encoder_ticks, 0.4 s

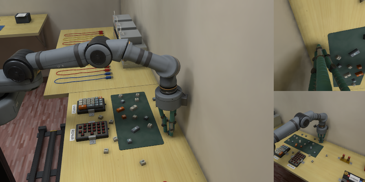R joints 3 10 71 41 -20 75 24, 743 -126 17, 9 -1 -100, -85 -52 -7, 21. Torso joints 775. Base. Camera 486 -831 687, 14 83 -54, 98 -17 -1
2085,2157,2852,2510,1817,2900,2325,21,775,0,0,2048

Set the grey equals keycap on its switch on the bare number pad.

2088,2154,2835,2510,1810,2920,2319,17,775,0,0,2048
